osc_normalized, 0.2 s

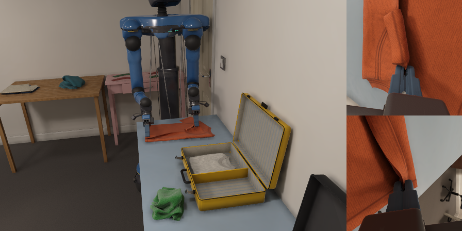R 548 -40 28, 68 15 -72, 70 16 70, 4. L 398 260 38, 51 12 -85, -83 -19 -52, 4. Base. Camera 2055 364 831, -91 -14 -40, -14 99 -4

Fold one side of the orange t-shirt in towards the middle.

[-0.009, 0.000, -0.024, -0.004, -0.010, 0.000, 1.00, -0.021, -0.003, -0.072, -0.003, -0.010, 0.000, 1.00, 0.000, 0.000, 0.000]
